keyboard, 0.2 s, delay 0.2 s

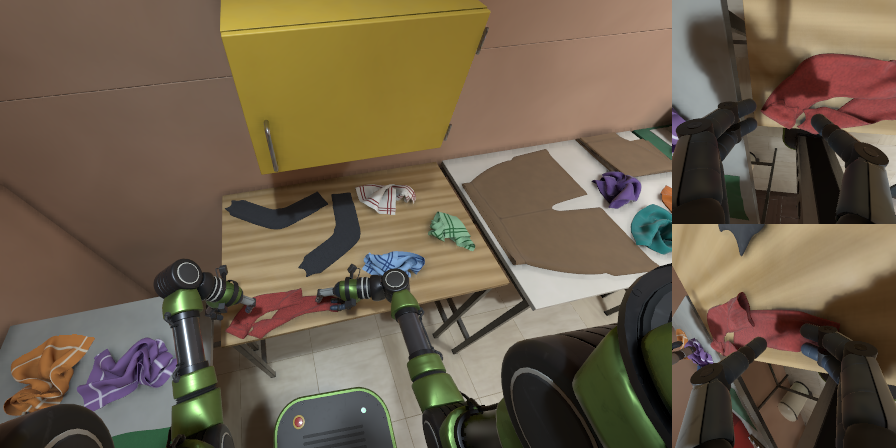R -27 867 322, -59 81 3, 81 59 -4, 37, tips 0 -28 146, 12 26 147, -12 26 147. L -290 815 275, -7 100 -2, 99 7 16, 60, tips 0 39 145, 12 -38 147, -12 -38 147. Base. Head -9 54. Camera 1678, 0 81 58, 100 0 0

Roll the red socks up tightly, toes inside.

R> l1 z3 L> d3 s1 x1 thumb 0 -1 0 index 0 1 -1 middle 0 1 0
